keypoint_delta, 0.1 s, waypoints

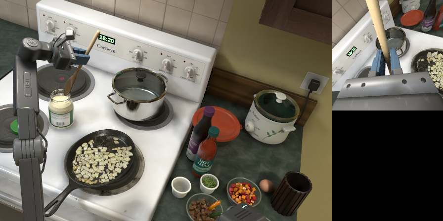R -170 719 1029, 82 34 46, 42 19 -89, 15. Camera 1060, 10 66 74, 99 -16 0

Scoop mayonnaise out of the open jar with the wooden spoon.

R443515508501458511494448540
